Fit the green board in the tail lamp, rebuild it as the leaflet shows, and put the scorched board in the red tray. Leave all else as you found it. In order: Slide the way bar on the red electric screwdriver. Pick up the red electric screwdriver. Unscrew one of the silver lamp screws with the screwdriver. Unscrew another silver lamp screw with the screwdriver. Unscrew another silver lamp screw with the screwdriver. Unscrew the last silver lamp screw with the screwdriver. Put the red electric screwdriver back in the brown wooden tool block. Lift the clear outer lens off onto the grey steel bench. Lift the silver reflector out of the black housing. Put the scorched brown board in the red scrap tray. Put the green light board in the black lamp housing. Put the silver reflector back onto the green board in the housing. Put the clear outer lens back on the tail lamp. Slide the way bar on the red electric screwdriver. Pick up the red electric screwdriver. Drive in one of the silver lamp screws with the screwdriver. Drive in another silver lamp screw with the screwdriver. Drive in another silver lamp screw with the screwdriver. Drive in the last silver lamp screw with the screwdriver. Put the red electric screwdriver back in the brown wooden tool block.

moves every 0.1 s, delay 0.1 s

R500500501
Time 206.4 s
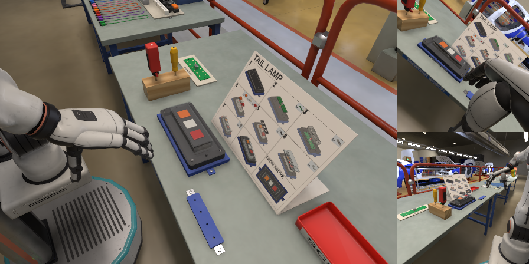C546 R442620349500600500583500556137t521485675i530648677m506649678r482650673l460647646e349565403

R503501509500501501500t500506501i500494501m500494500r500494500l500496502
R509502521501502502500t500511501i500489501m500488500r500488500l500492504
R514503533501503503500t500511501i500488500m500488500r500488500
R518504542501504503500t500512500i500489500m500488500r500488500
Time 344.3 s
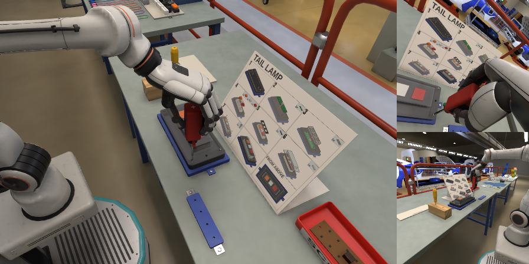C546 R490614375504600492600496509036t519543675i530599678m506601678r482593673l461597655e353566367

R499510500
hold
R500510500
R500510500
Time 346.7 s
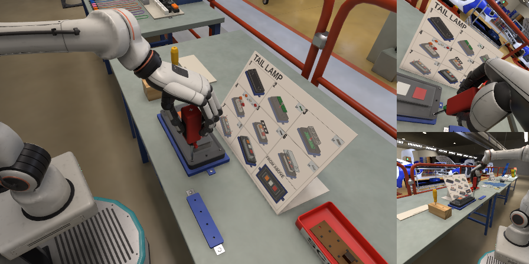C546 R490616376505600492599496511036t509540675i530592677m507601677r482593673l461597655e353566367

R500507499500501502500t521536488m499488497
R500505499500496502500t521537487
R500501499500490502500
R500500500500487501500t521537487i498486496
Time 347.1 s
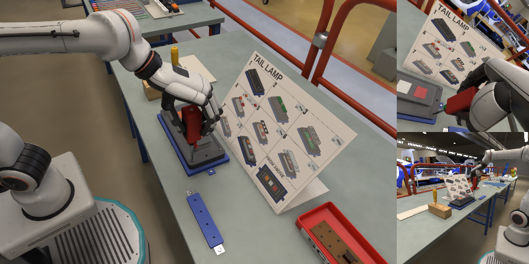C546 R490615375505600493598497517036t512540675i531594677m507601677r482593673l461597655e353566368

R500498500500486501500
R500497500500486501500i498482495
R501496499500486500500
R500496499500486500500t510535487i499480494m499490497
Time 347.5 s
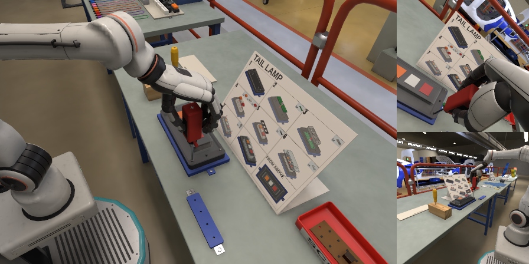C546 R490615376506600493591497541036t522541675i530597678m506600677r482593673l461597655e356566369

R500495500500486500500
R500495500500486500500t505533488i499477494m500492498
R499496500501486500500
R499500499501485501500t501532488i499476493
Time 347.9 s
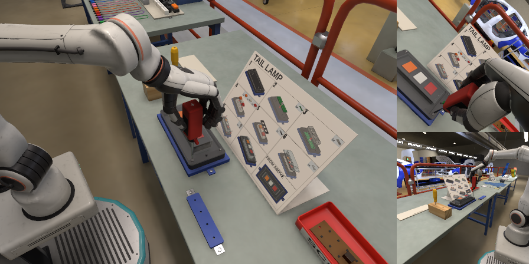C546 R490614376508600494579497561035t527543675i529600679m505599678r482593673l461597655e361565369

R500500499500486501500
R500500499500491501500t499531488
hold
hold
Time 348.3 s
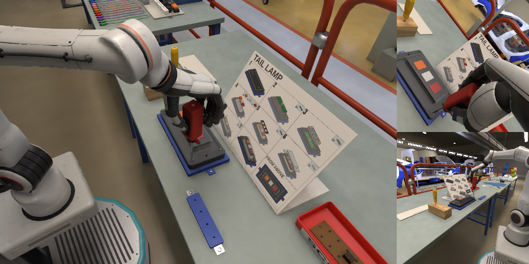C546 R490614376508600496568498573036t526543675i529600679m505599678r482593673l461597655e366565368

Rt500531489
R499498500
R499495500t499531489m501491497
R501491501501502500500
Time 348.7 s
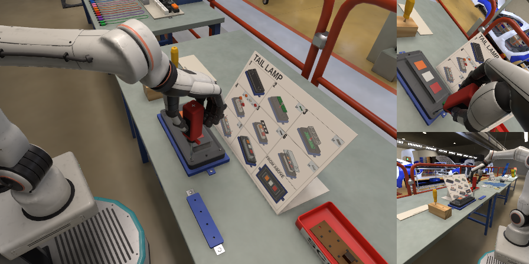C546 R490614376507600496568498573036t524543675i529599678m505600678r482593673l461597655e367565368

R506491504501507500500
R512494507499512500500
R516495509499516499500
R517493510499517498500
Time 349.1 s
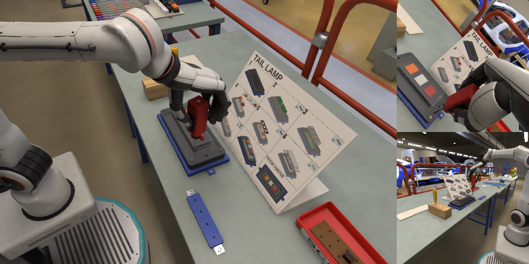C546 R494611378506600495577499563036t522542675i529599678m505600678r482593673l461597655e367565368

R517493510499518498500t501532489i500477494
R518493510499518497500
R518494510499517497500
R517493510499517498500
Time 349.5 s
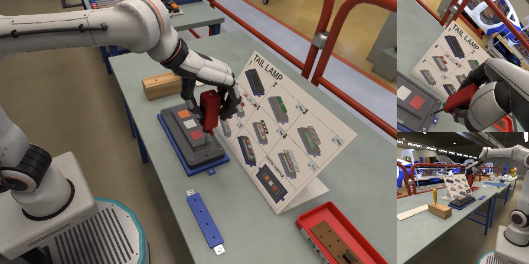C546 R502609382506600492592498540036t520542675i530598678m506601678r482593673l461597655e369565368

R518494510499518498500
R518494509499517497500
R514500507499513498500
R509503505499509498500
